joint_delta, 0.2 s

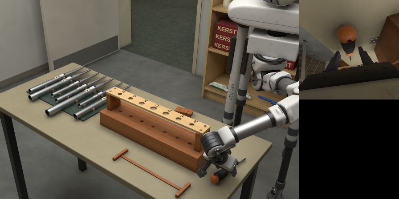R joints -37 109 110 95 53 98 -34, 657 -32 26, -53 16 -83, -26 -96 -1, 56. Torso joints 520. Base. Camera 1710 153 933, -78 -37 -51, -44 90 1

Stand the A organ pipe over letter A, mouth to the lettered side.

R500501499500499501500500 B500500500
